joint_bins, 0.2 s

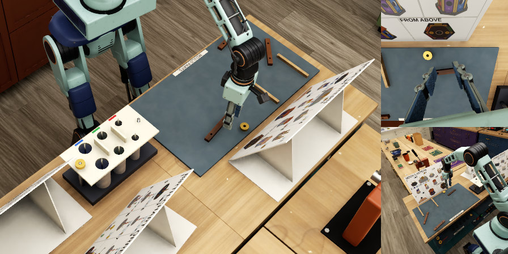R joints -13 43 -10 81 8 57 -22, 603 68 98, -1 0 -100, 40 -92 0, 43. Torso joints 407. Base. Camera 1296 -801 1539, -41 42 -81, 62 78 9

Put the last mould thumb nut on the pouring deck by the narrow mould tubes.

116 138 125 118 132 129 158 79 128 128 128 128
